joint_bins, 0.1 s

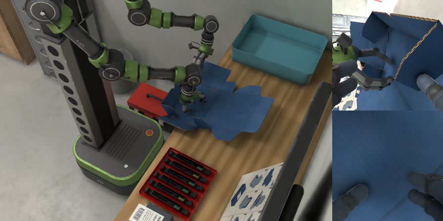R joints -33 21 58 -8 -94 -29, 508 73 31, 18 35 -92, 42 82 39, 45, tips 0 -32 145, 12 31 146, -12 31 146. L joints 27 1 83 25 -94 -112, 432 214 99, 8 -92 -39, -4 38 -92, 69, tips 0 43 146, 12 -42 146, -12 -43 146. Torso joints 760. Base. Camera 1010 -932 1522, -33 49 -80, 86 50 -5

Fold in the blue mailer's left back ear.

128 128 128 128 128 128 120 128 128 128 128 128 128 128 128 128 123 134 123 123 140 126 147 128 128 128 128 128 128 128 128 128 128 128 128 128
